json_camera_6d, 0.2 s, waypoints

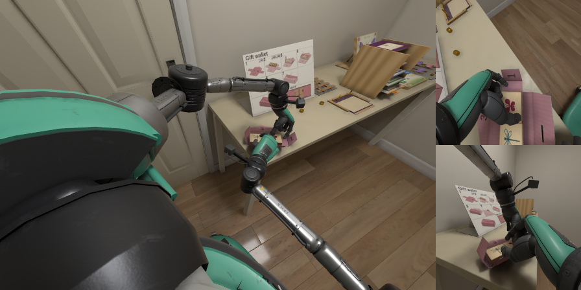R 165 -26 583, 6 -25 97, 71 -68 -21, 6, tips 15 31 124, 16 62 125, 6 44 75, -9 40 66, -22 39 60. L 271 -38 647, -20 85 48, -89 4 -45, 49, tips 15 -3 124, 15 -91 125, 7 -43 74, -10 -41 66, -22 -39 59. Base. Head 45 45. Camera 514, -7 -65 -75
{"right": {"position": [0.165, -0.026, 0.583], "rotation": [-0.706, -0.695, -0.136, 0.706, -0.676, -0.213], "gripper": 0.006, "thumb": [0.015, 0.031, 0.124], "index": [0.016, 0.062, 0.125], "middle": [0.006, 0.044, 0.075], "ring": [-0.009, 0.040, 0.066], "little": [-0.022, 0.039, 0.060]}, "left": {"position": [0.271, -0.038, 0.647], "rotation": [0.404, 0.519, -0.753, -0.892, 0.041, -0.450], "gripper": 0.049, "thumb": [0.015, -0.003, 0.124], "index": [0.015, -0.091, 0.125], "middle": [0.007, -0.043, 0.074], "ring": [-0.010, -0.041, 0.066], "little": [-0.022, -0.039, 0.059]}, "base": [0.000, 0.000, 0.000], "head": [0.780, 0.782]}

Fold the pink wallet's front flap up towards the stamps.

{"right": {"position": [0.166, -0.010, 0.591], "rotation": [-0.705, -0.696, -0.134, 0.707, -0.676, -0.211], "gripper": 0.007, "thumb": [0.015, 0.031, 0.125], "index": [0.015, 0.062, 0.126], "middle": [0.006, 0.044, 0.075], "ring": [-0.009, 0.040, 0.067], "little": [-0.021, 0.039, 0.060]}, "left": {"position": [0.269, -0.032, 0.650], "rotation": [0.403, 0.518, -0.754, -0.887, 0.020, -0.460], "gripper": 0.049, "thumb": [0.015, -0.003, 0.124], "index": [0.016, -0.090, 0.126], "middle": [0.007, -0.043, 0.074], "ring": [-0.010, -0.040, 0.066], "little": [-0.022, -0.039, 0.059]}, "base": [0.000, 0.000, 0.000], "head": [0.778, 0.781]}
